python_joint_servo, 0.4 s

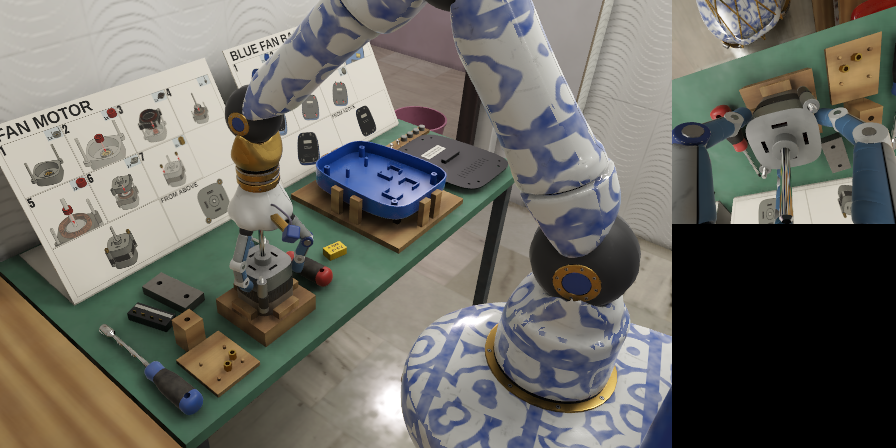R joints 0 26 -1 112 1 42 -31, 485 -5 96, 0 0 -100, 87 49 0, 79, tips 0 -49 146, 40 23 146, -40 23 146. Torso joints 514. Base. Camera 81 585 682, 35 -73 -58, -90 -44 1
arm.servo_j([-0.004, 0.450, -0.020, 1.951, 0.014, 0.737, -0.541])
arm.gripper.move(0.079)
arm.move_thumb(0.000, -0.049, 0.146)
arm.move_index(0.040, 0.023, 0.146)
arm.move_middle(-0.040, 0.023, 0.146)
torso.move(0.514)
base.move(0.000, 0.000, 0.000)

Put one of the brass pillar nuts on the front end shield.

arm.servo_j([-0.005, 0.428, -0.019, 1.945, 0.014, 0.765, -0.540])
arm.gripper.move(0.088)
arm.move_thumb(0.000, -0.053, 0.147)
arm.move_index(0.044, 0.025, 0.146)
arm.move_middle(-0.044, 0.026, 0.146)
